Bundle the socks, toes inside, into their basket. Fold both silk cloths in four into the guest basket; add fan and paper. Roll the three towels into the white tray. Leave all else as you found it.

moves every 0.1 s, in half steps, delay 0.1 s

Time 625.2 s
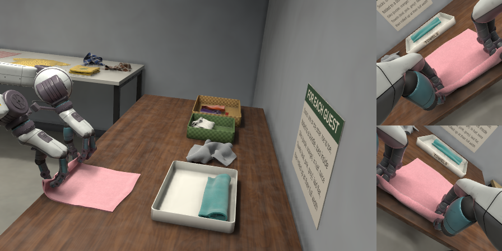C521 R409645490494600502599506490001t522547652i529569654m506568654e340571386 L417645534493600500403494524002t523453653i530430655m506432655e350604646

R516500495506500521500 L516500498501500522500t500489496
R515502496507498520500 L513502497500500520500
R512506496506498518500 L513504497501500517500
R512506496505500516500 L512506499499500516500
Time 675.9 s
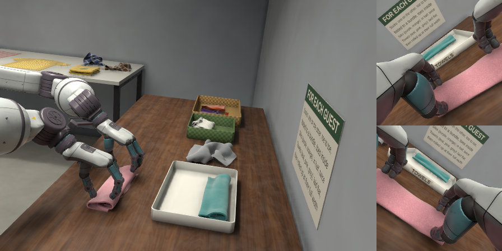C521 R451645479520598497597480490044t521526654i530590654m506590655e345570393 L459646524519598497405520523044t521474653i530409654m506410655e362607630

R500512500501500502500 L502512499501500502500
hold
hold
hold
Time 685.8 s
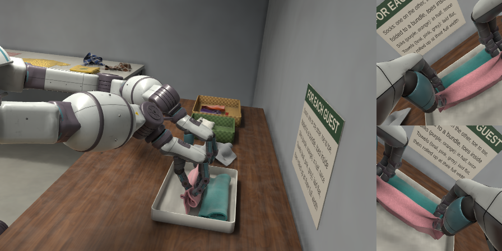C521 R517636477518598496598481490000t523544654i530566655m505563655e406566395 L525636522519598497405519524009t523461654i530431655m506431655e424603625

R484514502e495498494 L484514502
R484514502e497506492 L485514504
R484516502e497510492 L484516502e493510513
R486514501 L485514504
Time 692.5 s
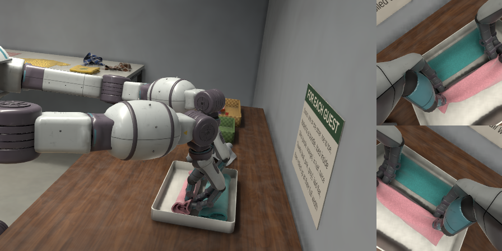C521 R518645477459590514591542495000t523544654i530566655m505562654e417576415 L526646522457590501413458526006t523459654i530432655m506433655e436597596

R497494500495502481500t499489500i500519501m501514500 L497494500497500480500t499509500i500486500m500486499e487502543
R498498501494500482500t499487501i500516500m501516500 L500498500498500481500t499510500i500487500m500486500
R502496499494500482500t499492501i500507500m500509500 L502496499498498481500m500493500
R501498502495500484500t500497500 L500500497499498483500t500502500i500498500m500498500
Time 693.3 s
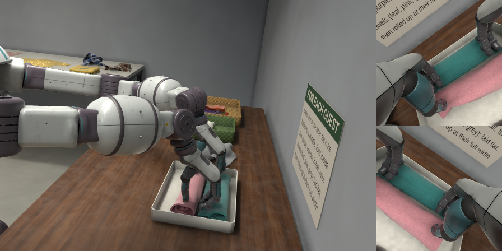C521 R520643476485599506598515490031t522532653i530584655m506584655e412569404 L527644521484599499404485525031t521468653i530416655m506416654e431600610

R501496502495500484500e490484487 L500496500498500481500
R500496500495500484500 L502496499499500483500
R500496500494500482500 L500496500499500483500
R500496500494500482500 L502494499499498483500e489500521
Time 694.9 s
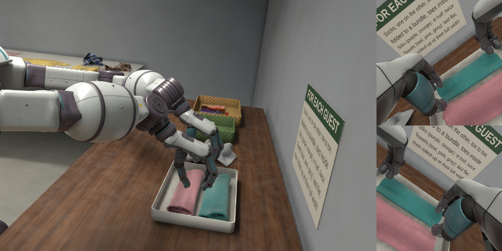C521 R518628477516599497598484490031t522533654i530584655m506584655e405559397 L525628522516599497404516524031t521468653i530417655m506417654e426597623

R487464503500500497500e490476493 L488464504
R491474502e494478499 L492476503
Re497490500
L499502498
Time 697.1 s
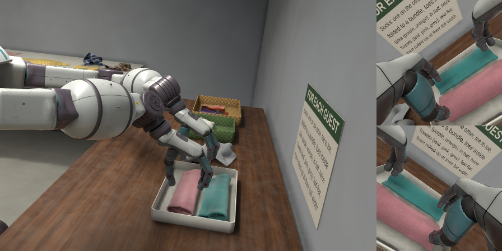C521 R511632479507600499599493490070t521513654i530603655m506603655e405560396 L519633524506600499403507524072t521488653i530396655m506396654e425598625

R494530502500500507500e502504503 L494528502501500504500
R496526501 L496528501501500504500
R496528501501500504500 L496530501501500504500
R496528498501500504500 L497530500501500504500
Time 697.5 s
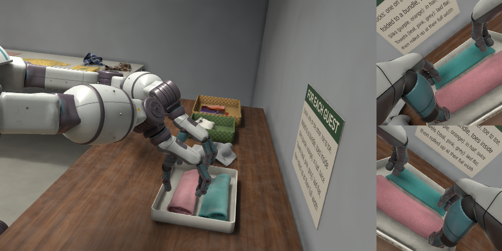C521 R510638479503600499599497490072t521512654i530604655m506605655e406562397 L517638524503600499403503524073t521489653i530395655m505395654e424600624

R497528500501500504500 L497528500501500504500
R497524500 L497524500501500504500
R498520501501500502500 L500520500
R500516500 L500518500
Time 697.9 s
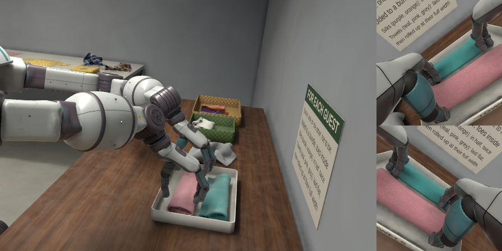C521 R509643479500600500599500490072t521512654i530604655m506605655e407565397 L517644524500600500403500524073t521489653i530395655m506395654e424602624

R502518499 L500516500e500502500
R502518499 L500518500e498500504
R500518500 L501516502
R500516500e502502503 L500518500
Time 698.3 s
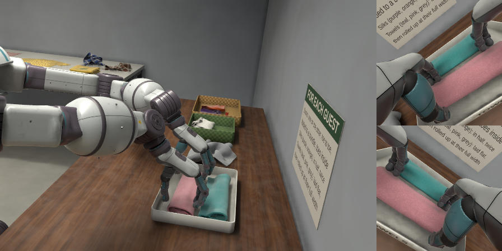C521 R509647479500600500599500490072t521512654i530604655m506605655e407567397 L517647524500600500403500524073t521489653i530395655m505395654e424603624

R500516500 L500516500
R500510500
hold
L500504500
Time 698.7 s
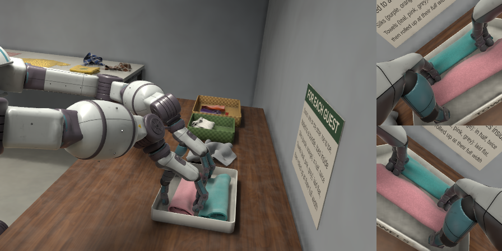C521 R509649479500600500599500490072t521512654i530605655m506605655e407567397 L517649524500600500403500524073t521489653i530395655m505395654e424603624

R500502500 Lm501501501
hold
R504502499i500500499 L504504499
R509502498 L509504498
R513502497 L512504499i500501500
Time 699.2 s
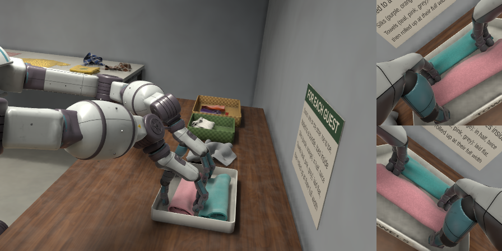C521 R510649479500600500599500490073t521512654i530604654m506604655e408568398 L517650524500600500403500524073t521489653i530395655m506396655e424604623

R513502497 L512502499
R512502499m501501500 L512500499m499500500
R512500499 L512498499
R512500499 L512500499
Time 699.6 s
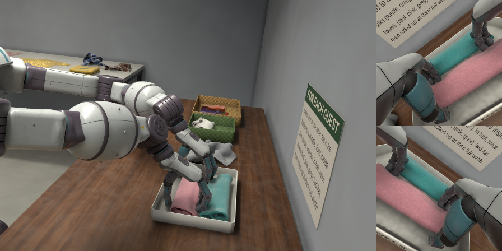C521 R512649479500600500599500490073t521512654i530605654m506604654e408568399 L520650524500600500403500524073t521489653i530396655m506396655e425604622

R512502499 L513500497
R512502499m499501500 L513500497
R512500499m499500500 L510500497
R510500497 L510500497i500499500
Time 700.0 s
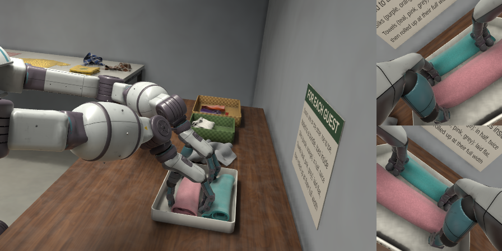C521 R514649478500600500599500490073t521511654i530605654m506605654e409569400 L522650523500600500403500524073t521489653i530396655m505396655e426604620

R510500497 L510500497
R512500496 L512500499
R512500499 L512500499
hold
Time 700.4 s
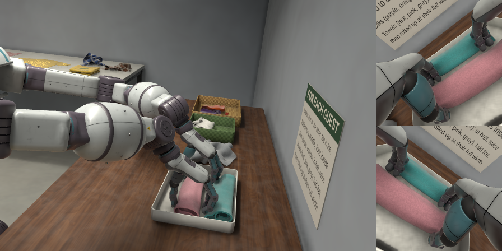C521 R517649478500600500599500490073t521511654i530605654m506605654e410569401 L524650523500600500403500524073t521489653i530395655m506396655e427604619

R503500500
Re500490503
hold
hold
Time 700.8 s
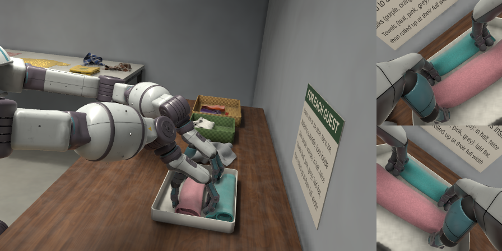C521 R517649478500600500599500490073t521511654i530605654m506605654e410568401 L525649523500600500403500524073t521489653i530395655m505396655e427603618

hold
hold
R500502500 L503500500
R500502500
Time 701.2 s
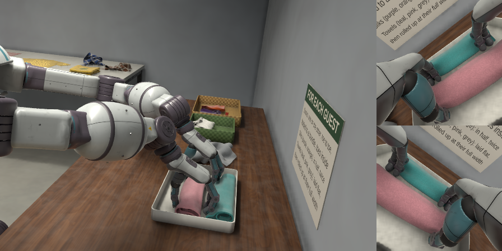C521 R517649478500600500599500490073t521511654i530605654m506605654e410568401 L525650523500600500403500524073t521489653i530395655m505396655e427603618

hold
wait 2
R504500499t500502500i500496501m500496500 L504500499t500496500i500504500m500504499
R507500500t500506500i500492501m500493500 L507500500499500498500t500492500i500507500m500507499
R509500498499500498500t500509500i500489500m500490500 L509500498t500489500i500510500m500510500
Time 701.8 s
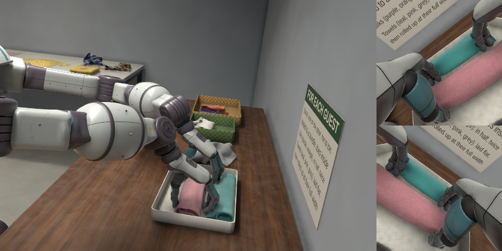C521 R518649478500600500599500490071t521512654i530603655m506603654e410569402 L525650523500600500403500524070t521488653i530397655m506398654e427603618

R509500498t500510500i500495500m500495500 L509502498500500497500t500495500i500505500m500505500
R509500498t500503500i500496500m500495500 L508500497t500497500i500505500m500504500
R509500498500500497500t500503500 L508500497t500497500m500502500
R507500500t500503499i500496499 L509498498499500498500t500501500i500501500m501500500
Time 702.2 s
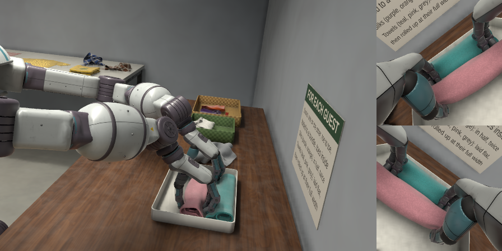C521 R519649477501600500599499490054t522520654i530595655m506595654e410569402 L527650522501600500403501524055t521480653i530405655m506405654e427604617

R509500498t501517497i500489498m500495499 L509500498t501489499i500507499m500504499
R509500498499500498500t502527494i500482496m500491497 L510500500500500497500t501478496i500515497m500508498
R509500498t501519496i500487498m500492498 L509500498t502474495i500517497m500509498
R509500498t500506500i500495500m500495500 L509500498499500498500t501484497i500511498m500508499
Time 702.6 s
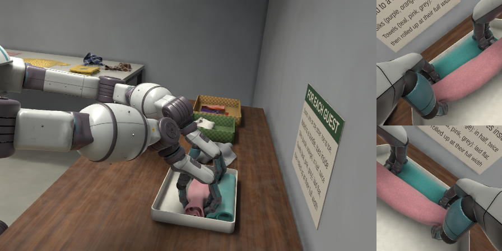C521 R521649477502600499599498490025t523539650i530581652m506588653e411570403 L529650522503600500403503524033t522466651i530415653m506411653e428604616

R509498498500500497500t499496502m500498501 L507500500499500498500t500497500i500503500m500505500
Rt499495502i500501501m500498501 Lt499504502i500500501m500503501
R502500499t499496501i500500501m500498501 Lt499506502i500499501
Rt499497501 Lm500501501
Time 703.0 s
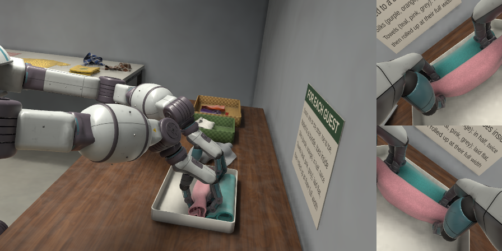C521 R522649477503600499599497490025t522537652i530581653m506584653e411570403 L530650522503600499403503524022t523461651i530420653m506417653e428604616

Rt500497501 Lt499503501i500500501m500501501
Rm500499500 Lt500503501i500499501
hold
Rt500499500 Lm500501500
Lt500501500
Rt500498500i500502500m500501500 Lt500502500i500499500m500499500
Rt500493501i500508501m500506501 Lt499507501i500493501m500493501
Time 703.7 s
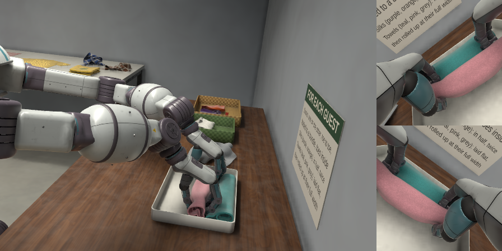C521 R522649477504600499599496490029t522533653i530581654m506583654e411570403 L530650522503600499403503524028t522467653i530419654m506419654e428604616

Rt500488501i500514501m500512501 Lt500513501i500487501m500486501
Rt500487500i500514500m500513500 Lt500513500i500486500m500486500
Lt500509500
hold
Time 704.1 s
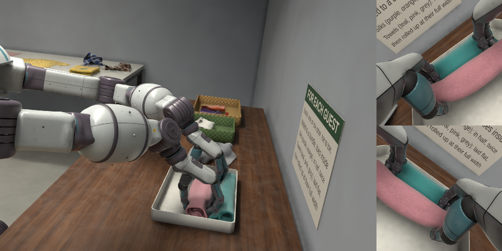C521 R522649477504600499599496490056t522520653i530595654m506596654e411570403 L530650522503600499403503524055t521480653i530405655m506404654e428604616

Rt500499500i500502500
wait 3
R500498500
hold
L500498500
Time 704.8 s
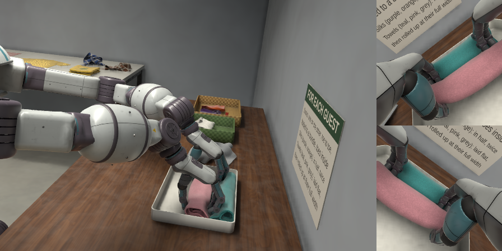C521 R522649477504600499599496490058t521519653i530597654m506597654e411570403 L530650522503600499403503524058t521481653i530403654m506403654e428604616

hold
R498500501 L500498500
R498498501
R500494500 L500496500
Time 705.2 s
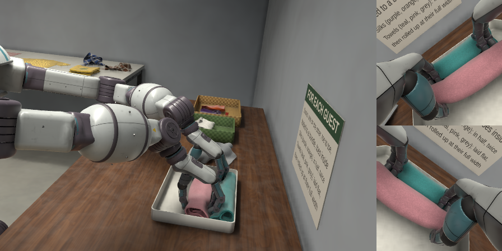C521 R522649477503600500599496490058t521519653i530597654m506597654e411570403 L530649522503600499403503524058t521481653i530403654m506403654e428604616

R500490500 L500490500
R500486500 L498484501
R498484501499500498500 L498484501499500498500
R500484500 L498484501
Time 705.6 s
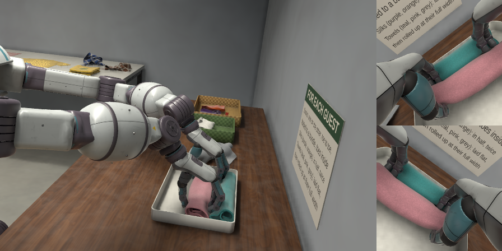C521 R522647477504600499599496490058t521519653i530597654m506597654e410569403 L530647522503600499403504524058t521481653i530403654m506403654e428603616

R500486500 L500486500
R500486500 L500484500502500499500
R498486501 L500486500
R498480501500500497500e495482496 L499482498500500497500
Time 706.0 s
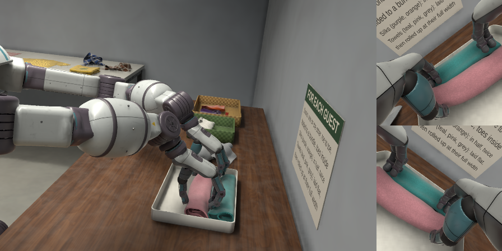C521 R522644477504600499599496490058t521519653i530597654m506597654e410567402 L530644522505600499403505524058t521481653i530403654m506403654e428602616

R498474501499500496500 L497474500498500497500
R497466500499500496500 L497468500499500496500
R496468501499500496500 L497468502499500496500e502486509
R497468500499500496500 L497468500499500496500e502484509
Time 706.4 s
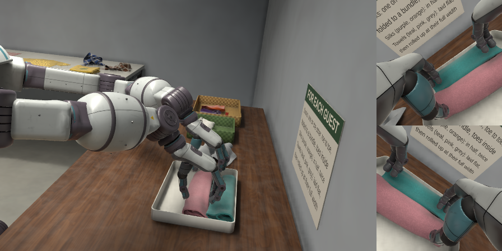C521 R522638477507600499599493490058t521519653i530597654m506597654e409564401 L530639522507600499403507524058t521481653i530403654m506403654e428600618

R497470500499500496500 L498468501499500496500e499484511
R496462501499500496500 L496464501498500494500
R488462501498500494500e490474493 L487462503498500494500
R484460502500500493500e487472490 L482460503500500493500e496490511
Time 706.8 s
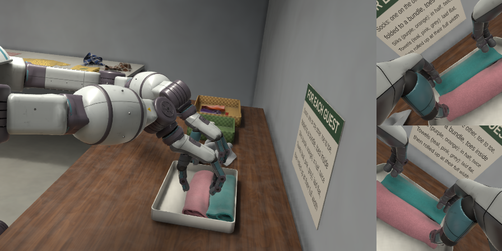C521 R521631477510599498599490490058t521519653i530597654m506597654e407561400 L529632522511599498404511524058t521481653i530403654m506403654e427597620

R480458503500500493500 L481458505500500493500e493488518
R480462503499500496500 L481462505499500496500
R482460503498500494500 L482460503499500496500
R487466503 L487468503499500496500
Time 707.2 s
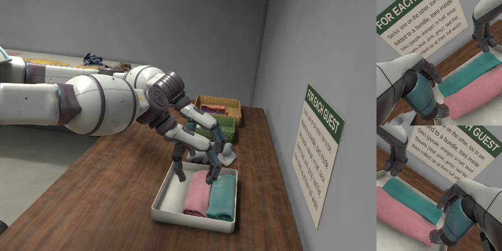C521 R518624478515599497598485490058t521519653i530597654m506597654e405557397 L526625523515599497404515524058t521481653i530403654m506403654e426595623

L491484502
R497498500500500500500
hold
hold
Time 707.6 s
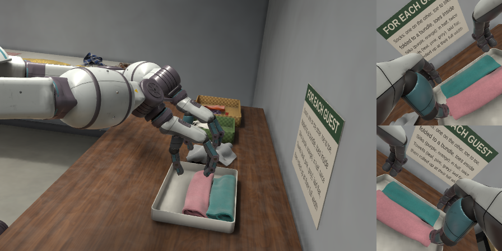C521 R516620478517598497598483490058t521519653i530597654m506597654e404555396 L524620523517598497404517524058t521481653i530403654m506403654e425594625

hold
L498498501
R498498501 L498498501
hold
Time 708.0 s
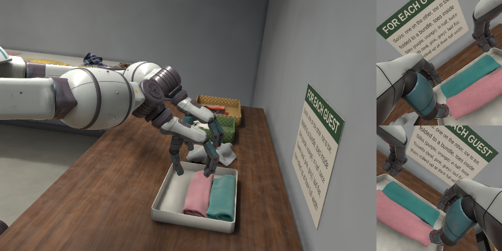C521 R516620478517598497598483490058t521519653i530597654m506597654e404555396 L524620523517599497404517524058t521481653i530403654m506403654e425594625

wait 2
B499501500
B498504500
B495508500
B493513500
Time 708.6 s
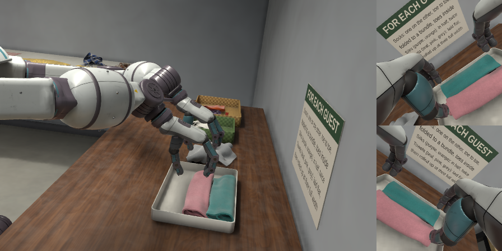C521 R515620478517599497598483490058t521519653i530597654m506597654e403555398 L523620524517599497404517524058t521481653i530403654m506403654e424594626

B490518500
B488522500
B485525500
B484529500
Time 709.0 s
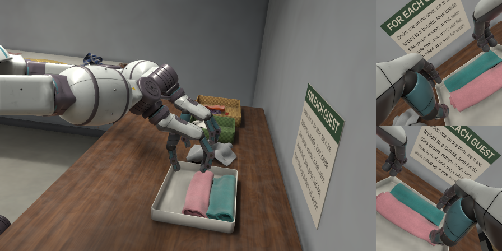C521 R512620487517599497598483490058t521519653i530597654m506597654e400555407 L520620532517599497404517524058t521481653i530403654m506403654e421594635

B482532499
B481535499
B479536500
B478538500
